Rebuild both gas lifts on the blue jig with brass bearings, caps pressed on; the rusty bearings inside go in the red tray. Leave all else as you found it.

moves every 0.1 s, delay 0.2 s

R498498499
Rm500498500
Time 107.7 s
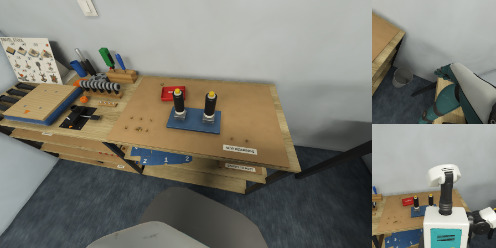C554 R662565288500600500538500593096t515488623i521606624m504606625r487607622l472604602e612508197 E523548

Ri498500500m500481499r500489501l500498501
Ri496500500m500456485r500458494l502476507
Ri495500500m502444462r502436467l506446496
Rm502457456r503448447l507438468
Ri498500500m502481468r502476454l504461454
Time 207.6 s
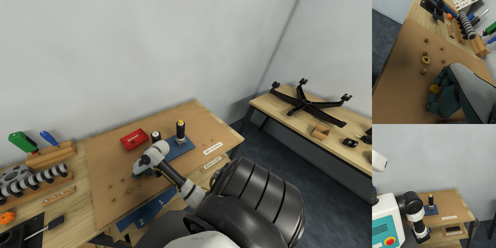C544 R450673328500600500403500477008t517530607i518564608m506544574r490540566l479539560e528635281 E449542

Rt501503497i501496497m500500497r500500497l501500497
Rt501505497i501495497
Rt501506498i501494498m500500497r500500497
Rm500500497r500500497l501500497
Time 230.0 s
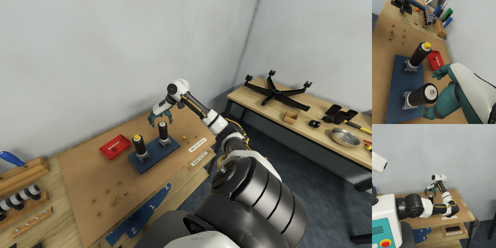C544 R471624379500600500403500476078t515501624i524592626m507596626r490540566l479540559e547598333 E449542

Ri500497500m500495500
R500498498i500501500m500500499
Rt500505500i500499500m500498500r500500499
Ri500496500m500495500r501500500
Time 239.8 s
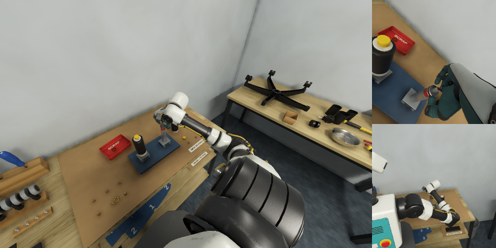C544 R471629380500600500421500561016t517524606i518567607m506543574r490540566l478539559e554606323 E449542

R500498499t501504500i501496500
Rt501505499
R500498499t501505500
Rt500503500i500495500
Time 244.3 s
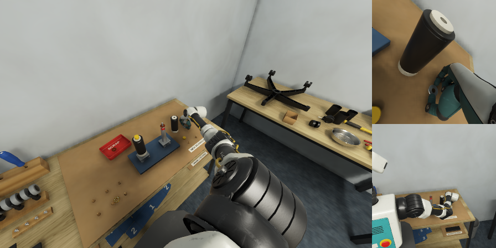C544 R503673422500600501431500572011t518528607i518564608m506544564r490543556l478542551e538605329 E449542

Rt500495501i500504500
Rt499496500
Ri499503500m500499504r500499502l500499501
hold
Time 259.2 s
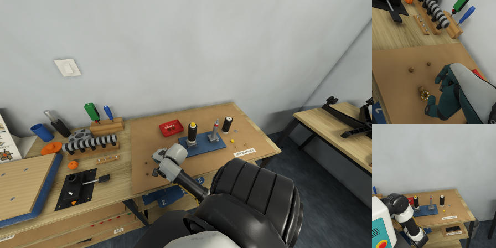C544 R472664339500600500422500562017t517525607i517570608m506544574r490540566l478539560e549632273 E449542

R503517497
R503522496
R501519498
R500511499
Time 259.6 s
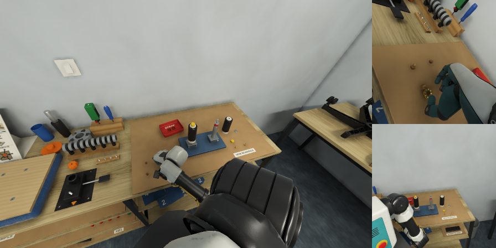C544 R473669338500600500422500562017t517525607i517570608m506544574r490540566l478539560e550632272 E449542

R499505499
R499500499
hold
hold
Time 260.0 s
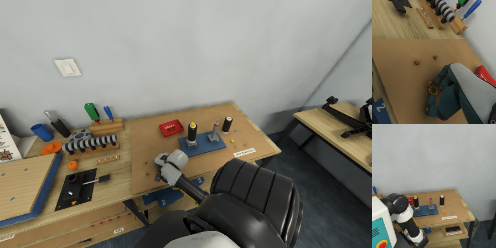C544 R473673338500600500422500562017t517525607i517570608m506544574r490540566l478539560e550632270 E449542

hold
hold
R499499501
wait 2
R499499499
hold
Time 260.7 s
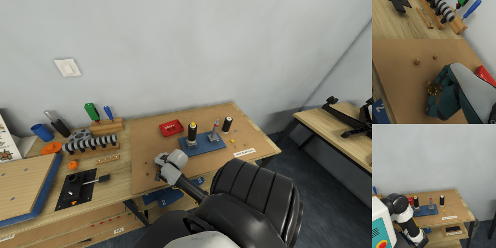C544 R473673338500600500422500562017t517525607i517570608m506544574r490540566l478539560e550632270 E449542

Rt500505500i500495500
R499499499
Ri500495500
R499499499i500495500
Rt500498499i500498499
Rt500500498i501496498m500500498r500500498l501500498
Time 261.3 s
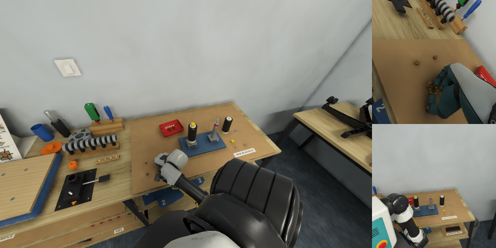C544 R473673338500600500422500562012t517528607i517566608m506544574r490540566l478539560e550633270 E449542

Rt501502498m500500497r500500497
R499499499t501504499i501496499m500500497l501500497
Rm500500497r500500497
Rm500500497r500500497l500500498
Ri500496498m500500497l500500498
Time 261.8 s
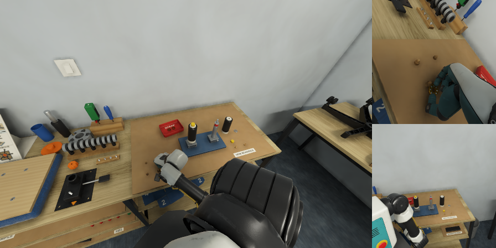C544 R473673338500600500422500562011t517528606i518564607m506544572r490540564l479539558e550633270 E449542

R499497499t500503499m500500497r500500497l500500498
R499494499
R499488499m500500497r500501497l500501498
R499482500
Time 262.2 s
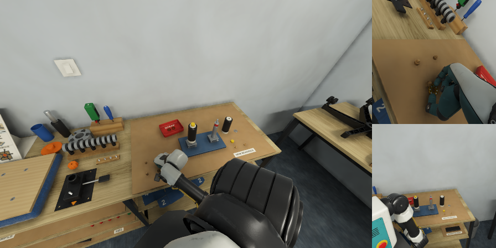C544 R472673338500600500422500562010t517528606i518564608m506544568r490540561l479540555e550633270 E449542

R499473504
R499465510m500501498r499501499l500501498
R499459518
R498457525
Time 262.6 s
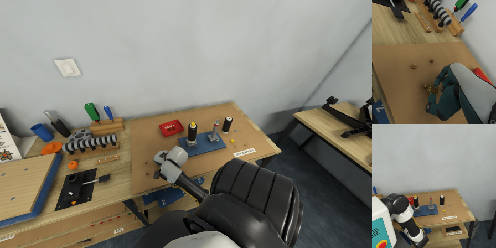C544 R473666339500600500422500562010t517528607i518564608m506544565r490541558l479541553e551632273 E449542

R497457529
R497458531
R497459532
R497459533
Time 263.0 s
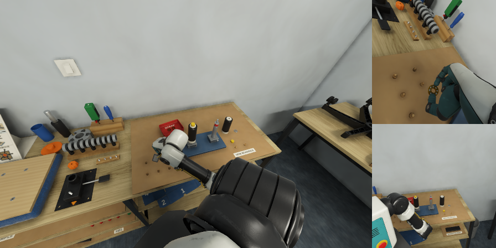C544 R472649349500600500422500562011t517528607i518564608m506545563r490542557l478541551e554627293 E449542

R497459533
R497459533
R498462531
R498466528
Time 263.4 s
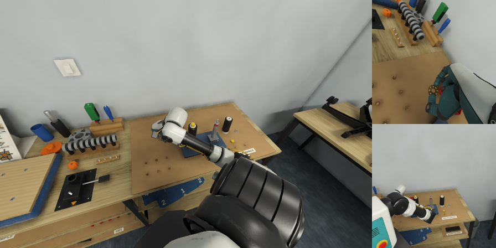C544 R471632363500600500422500562011t517528607i518564608m506545563r490542557l478541551e557613315 E449542

R498473522
R498481514
R499489507
hold
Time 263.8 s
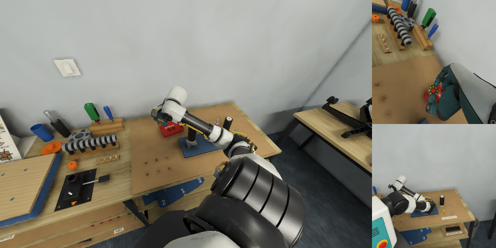C544 R470618375500600500422500562011t517528607i518564608m506545563r490542557l478541551e555603326 E449542

hold
hold
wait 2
R499499498
hold
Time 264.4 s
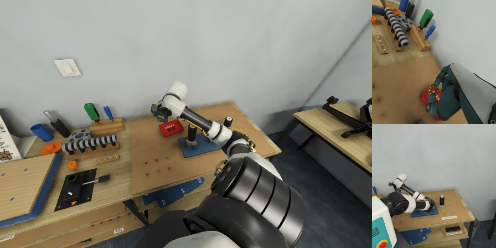C544 R470616377500600500422500562011t517528607i518564608m506545563r490542557l478541551e554602327 E449542

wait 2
B499498498
R499498499 B496493491
B492485481
B488478471
B485472463
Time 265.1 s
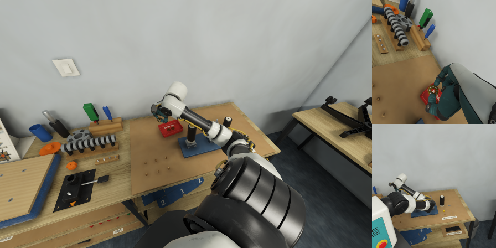C544 R470616377500600500422500562011t517528607i518564608m506545563r490542557l478541551e555602328 E449542

B482467457
B481465454
B480465453
B481467455
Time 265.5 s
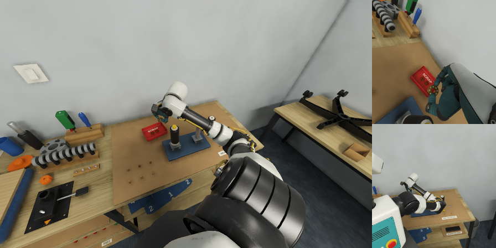C544 R471616377500600500422500562011t517528607i518564608m506545563r490542557l478541551e555601327 E449542

B483470460
B487475467
B490481474
B494489484
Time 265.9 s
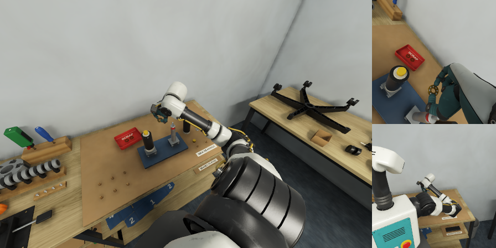C544 R470616376499600500422500562011t517528607i518564608m506545563r490542557l478541551e552602327 E449542

hold
hold
hold
hold
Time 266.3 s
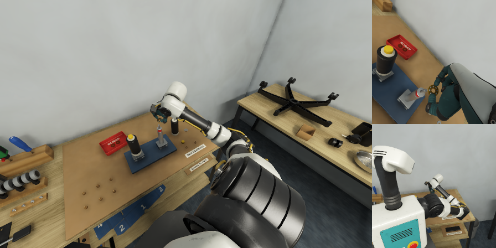C544 R469616376499600500422500562011t517528607i518564608m506545563r490542557l478541551e551603327 E449542

hold
hold
Rt501504498i501496499r500501499
hold
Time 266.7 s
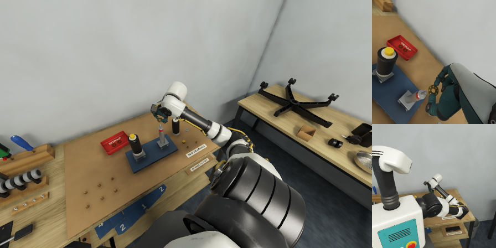C544 R470616377500600500422500562011t517528607i518564608m506545563r490542557l478541551e554602327 E449542

hold
hold
R499503499
R498508498
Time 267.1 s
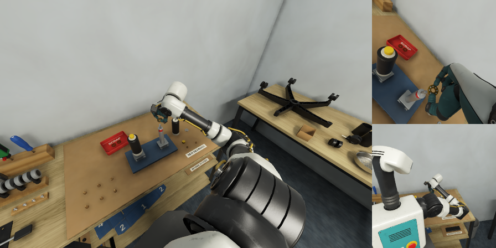C544 R470616376500600500422500562011t518529607i518564608m506545563r490543557l478541551e553602327 E449542

R497510498
R497509498500499500500
R499505499
hold
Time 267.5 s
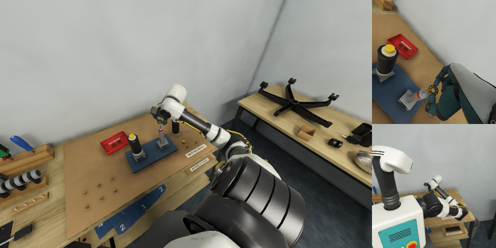C544 R469619376500600500422500562011t518529607i518564608m506545563r490543556l478541551e552605325 E449542

hold
hold
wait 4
R499501500
R499504500
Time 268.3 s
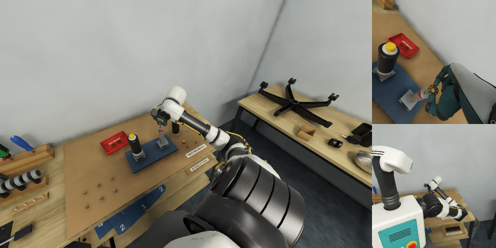C544 R469621376500600500421500562011t518529607i518564608m506545563r490543556l478541551e552606325 E449542

R500506500
R500507499
R500509499
R499511499
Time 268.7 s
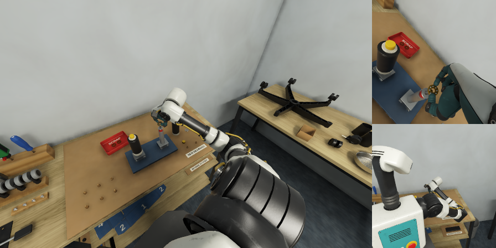C544 R469623377500600500421500562011t518529607i518564608m506545563r490543556l478541551e552607324 E449542

R499512499
R499511499
R500506499
R499501499501500500500
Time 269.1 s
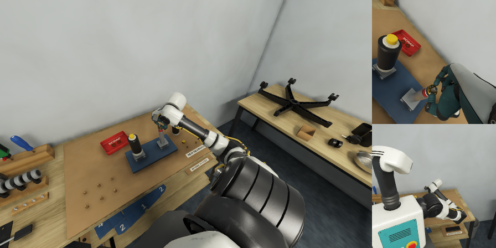C544 R469629377500600500421500562011t518529607i518564608m506545563r490543556l478541551e551609322 E449542

hold
hold
Rt499502499i500497499
Rt500501500i500499500
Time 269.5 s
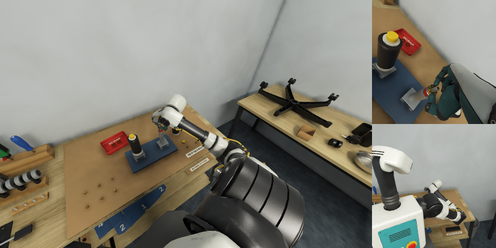C544 R469630377500600501421500562011t518529607i518564608m506545563r490543556l478541551e551610321 E449542

Rt500499500i500501500
Rt500496501i500503500
Rt500495500i500505500
Ri499505500m500499503r500499502l500499501
R500498499t499499499m500500506r500497503l501497503
Rm500500506r500498506l501498505
Rm500500506r500500504
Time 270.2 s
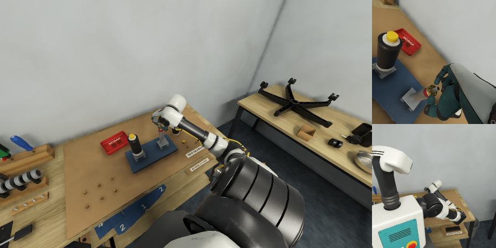C544 R469630377500600500421500562017t518524607i518568608m506544564r490542557l478541551e551610321 E449542

R500495499m500499505r500500504
R500490499i500500499m500499504r500499503l500500502
R499481499r500499503
R500474501500501500500r500500502l500500502
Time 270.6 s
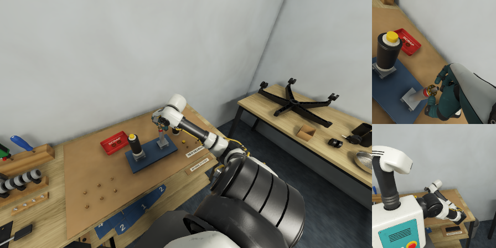C544 R469630377500600500421500562018t517524606i517570608m506544571r490541562l479539556e551610321 E449542

R505472511500503500500
R511477523500506500500m500500501r500501501l501500502
R520488536500510500500
R527500544500512500500
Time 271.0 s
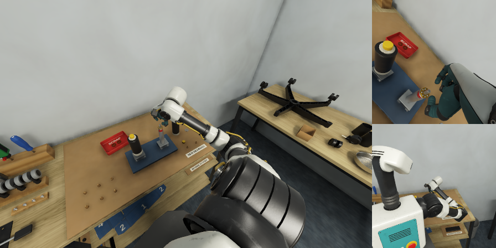C544 R470622378500600500422500562017t517524606i517570607m506543574r490540565l478539558e552605326 E449542

R533508544500514500500
R537513540500516500500
R541517534501517500500
R542522529501517500500
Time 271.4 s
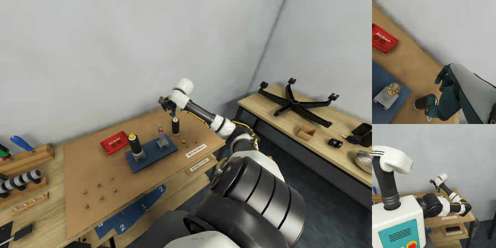C544 R481620396500600500434500575017t517524606i517570607m506543574r490541566l479539559e558595330 E449542

R538532522501517500500
R531542516501518500500
R523550510500517500500
R516553506500515500500
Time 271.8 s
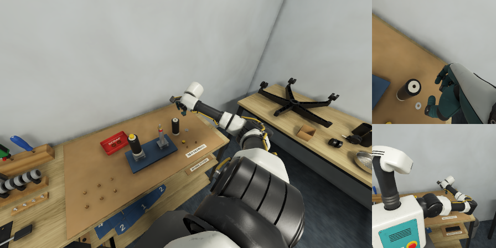C544 R496628408500600500452500588017t517524606i517570607m506543574r490541566l479539559e565590329 E449542

R510555503501514500500
R505554501501512499500
R501542499501508499500
R499530498500505499500
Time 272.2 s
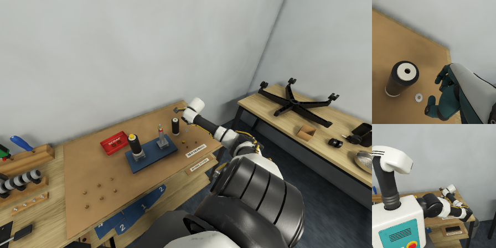C544 R506653413499600500476500597017t517524606i517570607m506543575r490541566l479539559e559604323 E449542

R499514498
hold
R500498499501500500500
hold
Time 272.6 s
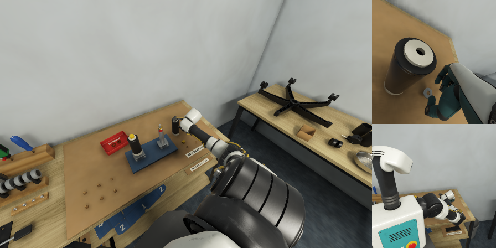C544 R506667413500600500485500599017t517524606i517570607m506543575r490541566l479539559e550612319 E449542

hold
R499507499
R500515499
R500516498
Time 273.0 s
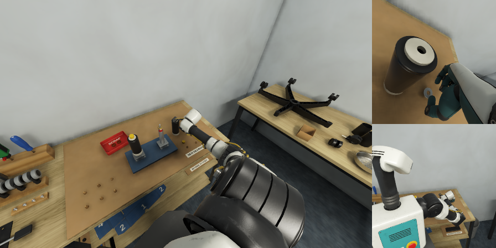C544 R506667413500600500485500599017t517524606i517570607m506543575r490541566l479539559e550612319 E449542

R500511499
R500505499
hold
Ri500500501
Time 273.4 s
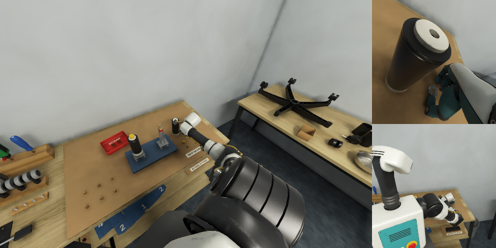C544 R506674413500600500485500599017t517524606i517570607m506543575r490541566l479539559e547615317 E449542

hold
Rt500505500i500496501
hold
Ri500495500
R500500498i500495500
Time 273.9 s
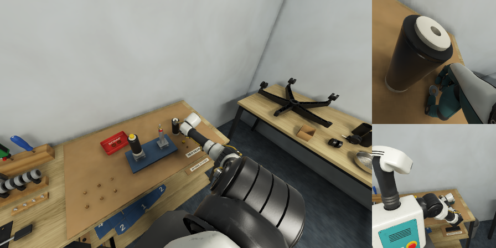C544 R506674414500600501485499599014t517526606i517568608m506543574r490541566l479539559e547615317 E449542

Rt500501500i500495500
Rt500497500i500499500
Rt500500499i500498499m500500498r500500498l500500499
Rt501502498i501497498m500500497r500500497l500500497
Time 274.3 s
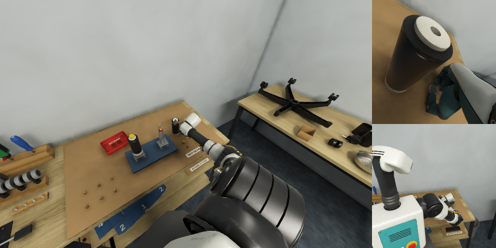C544 R506674414500600501485499599010t517529606i517565608m506543574r490541566l479539559e547615317 E449542

Rt501504499i501495499m500500497
Rm500500497r500500497l501500497
Rt500503499m500500497r500500497l501501497
Rm500500497
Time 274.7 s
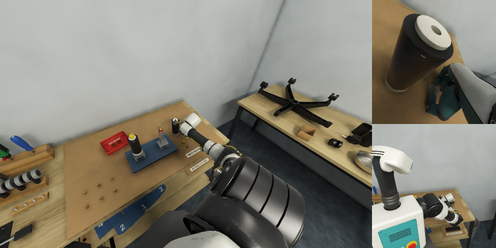C544 R506674413500600500485500599010t518528606i518565607m506543572r490540563l479539557e547615317 E449542

Rm500500497r500500497l500500498
R500500499m500500497l500500498
Rm500500497r500501497
hold
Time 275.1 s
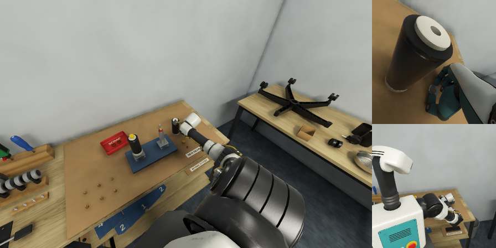C544 R506674414500600501485500599010t517529606i518564608m506543568r490540560l479540554e547615317 E449542

Rm500501498l500501499
R500497499
R500493499m500501498r499501499l500501499
R500487499
R499479499500499500500
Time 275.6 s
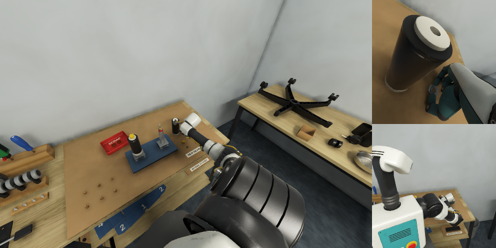C544 R506673413500600500485500599011t518529606i518564608m506544564r490541558l479541552e547615317 E449542

R499466498500498500500
R498455498500496500500
R496447497500494500500
R494446496500493500500
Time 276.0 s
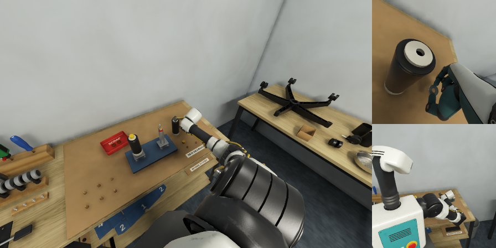C544 R506663413500600500483500599011t518529606i518564608m506544563r490542557l478541552e551612319 E449542

R490444495500493500500
R486445493499492500500
R481447490499491500500
R476450488500491500500
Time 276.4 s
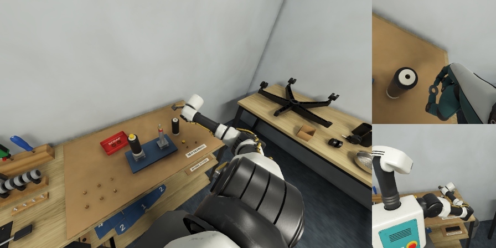C544 R503641412500600501473499596011t518529606i518564608m506544563r490542557l478541552e561600325 E449542

R470456483500491501500
R466462478500491501500
R463471471500491500500
R461478466500491500500
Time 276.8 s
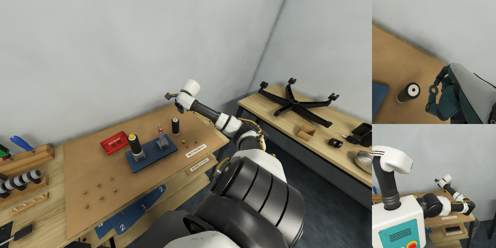C544 R492621406500600501461499592011t518529606i518564608m506544563r490542557l478541552e562592330 E449542

R463487460499492500500
R467494457499493500500
R472502456500494500500
R478510460500495500500
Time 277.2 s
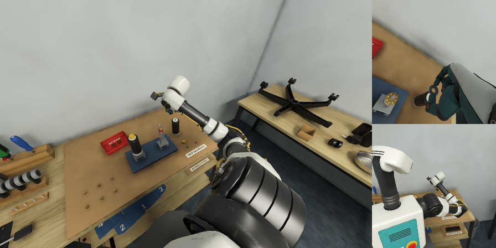C544 R477614391500600500450500586011t518529606i518564608m506544563r490542557l478541552e550601329 E449542

R486516472500496500500
R494517485
R498510494
hold
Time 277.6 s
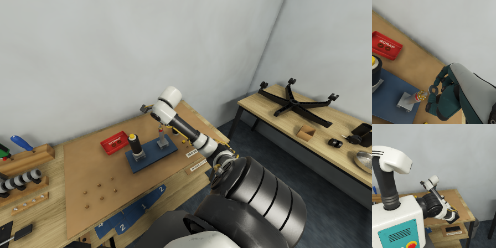C544 R469618378499600501444499583011t518529606i518564608m506544563r490542557l478541552e540614321 E449542

hold
hold
R501503498500499500500
R502507498
R502508499
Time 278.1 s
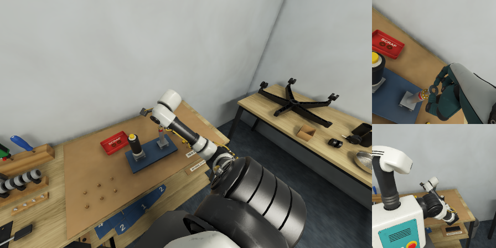C544 R469621376500600500444499583011t518529606i518564608m506544563r490542557l478541552e539616319 E449542

R501508499
R499508499
R499509498
R500509499t500504499i500496499r500501499l500501500
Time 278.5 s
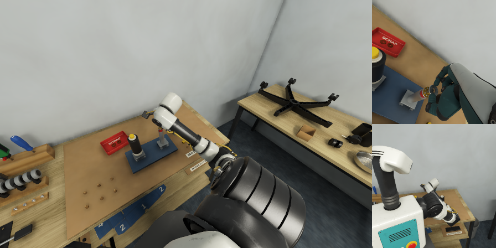C544 R470624376499600500443499582011t518529606i518564608m506544563r490542557l478541552e542616317 E449542

R499507499t500504499i500497499
R499504499t500504499
Rt500505499
R499499500t501504498i500498500
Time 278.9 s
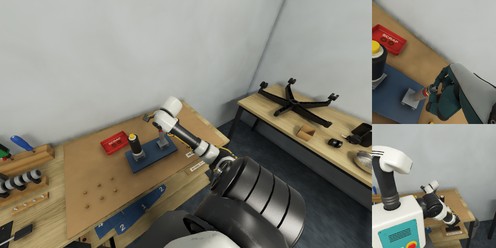C544 R470628376500600500443500582007t517530606i518559606m506544563r490542557l478541551e542618315 E449542

hold
R499499499
hold
hold
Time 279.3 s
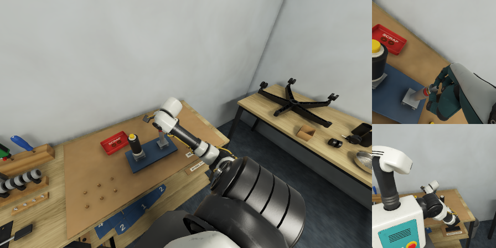C544 R470629376499600500443499582005t518532607i518559606m506544563r490543556l478542551e542618316 E449542

hold
Rt500503498i500498500
Rt500501499i500499500
Rt500499500i500501500
Rt500497500i500503500
Rt500495500i499505500
Rt500492501i499510501m500499504r500499502l501498502
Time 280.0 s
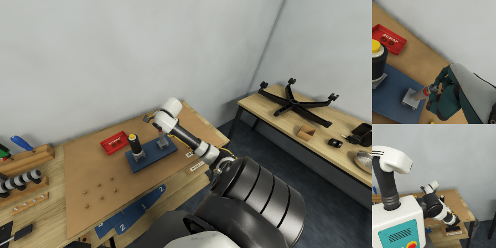C544 R470629376499600500443499582005t518532607i518559606m506544563r490543556l478542551e542618315 E449542

Rt499495500i498511502m500499507r501497504l500499503
Ri498510502m500499507r500498506l501498505
Ri499503501m500500506r500499503l500500504
Ri500499500m500500504r500500502l500500502
